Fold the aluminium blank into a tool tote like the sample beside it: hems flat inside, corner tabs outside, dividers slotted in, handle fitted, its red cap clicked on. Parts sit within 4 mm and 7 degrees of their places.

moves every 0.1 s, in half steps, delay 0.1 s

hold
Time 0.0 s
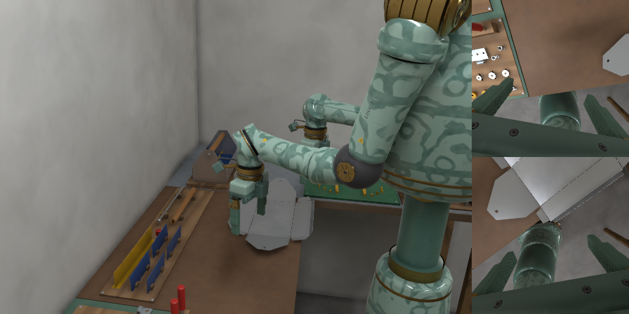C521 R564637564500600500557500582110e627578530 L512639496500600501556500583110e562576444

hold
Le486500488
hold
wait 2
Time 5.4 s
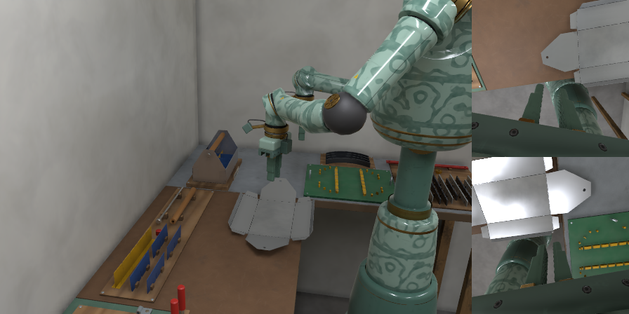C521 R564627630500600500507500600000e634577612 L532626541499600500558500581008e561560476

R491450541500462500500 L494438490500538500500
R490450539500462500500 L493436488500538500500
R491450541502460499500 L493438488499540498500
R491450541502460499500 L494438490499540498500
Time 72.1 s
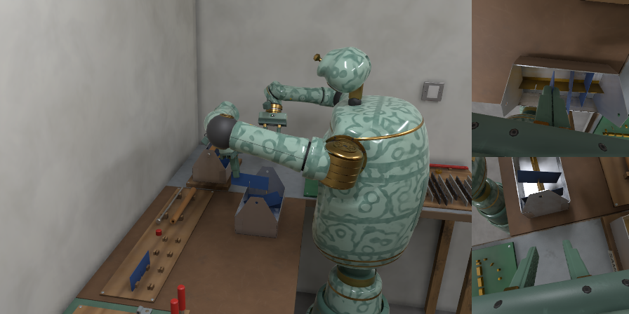C521 R539647663491588453402500520038e615606695 L508653597519598493530500595000e495588529

L521562498
L506552498
L502538499
L500520500
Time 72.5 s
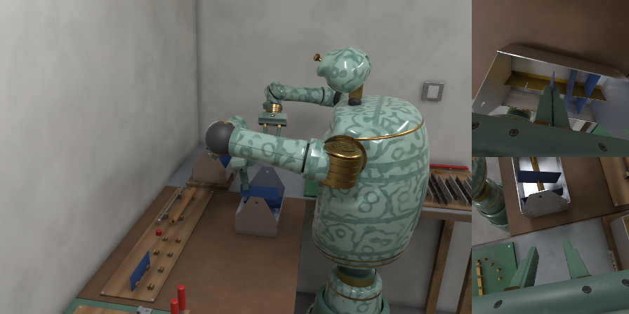C521 R539647663491588453402500520038e615606695 L514664597520598496520500598000e494594529

hold
L499500498
hold
hold
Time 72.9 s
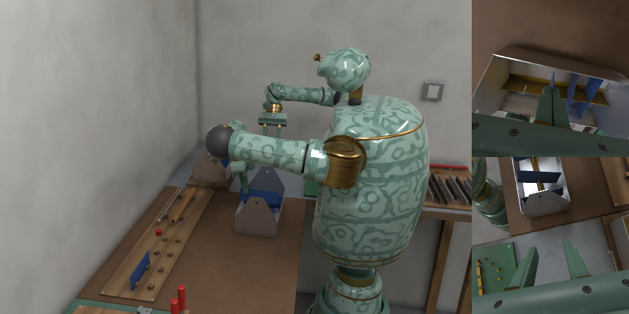C521 R539647663491588453402500520038e615606695 L514667597520598496520500598000e494596529

hold
L504506500499500498500
L508514499
L506528499497498499500
L504538498
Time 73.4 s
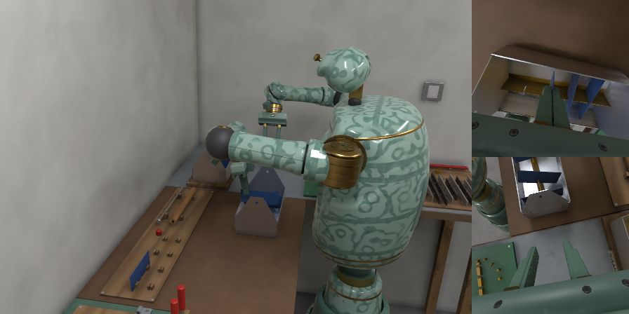C521 R539647663491588453402500520038e615606695 L515669597521598496520500598000e494597530

L504550498
L502556499
L504556498
L504546498
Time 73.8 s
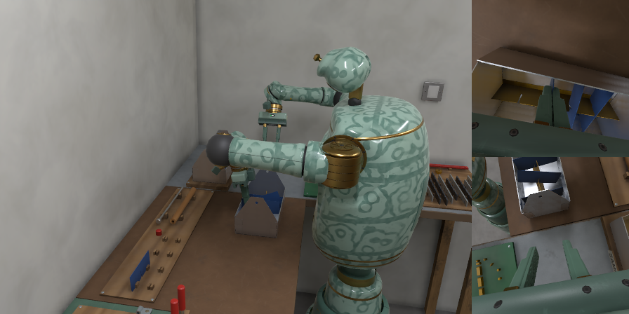C521 R539647663491588453402500520038e615606695 L515679597521598495519501598000e495603531

L503534497
L504520498
hold
hold
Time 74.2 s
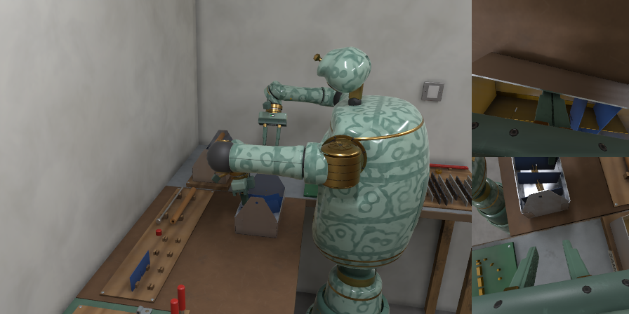C521 R539647663491588453402500520038e615606695 L516685597522597495519501598000e495607532

hold
L501504497501500502516
hold
hold
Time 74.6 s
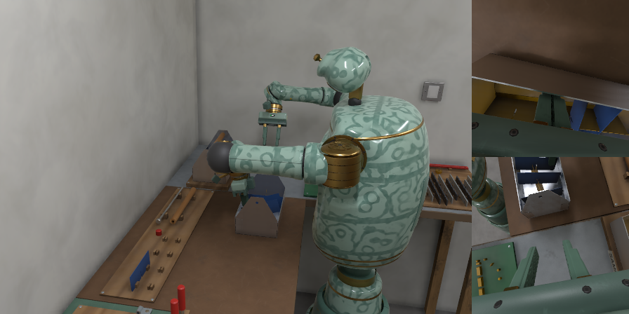C521 R539647663491588453402500520038e615606695 L516685597522597495519500598015e495607531

hold
L500490500
L499452498
L495414493500504500500
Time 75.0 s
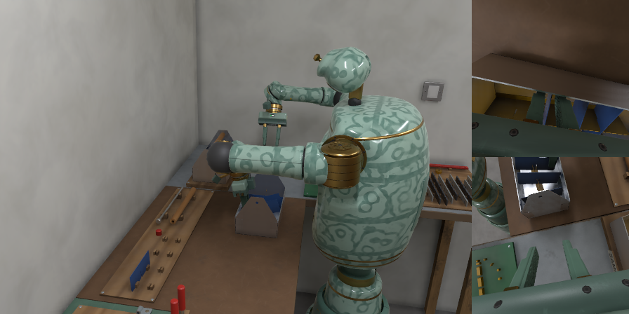C521 R539647663491588453402500520038e615606695 L516684597521598495519500598016e495607531

L479414476500516500500
L462440458500530500500
L447470444499538498500
L441488439499540498500
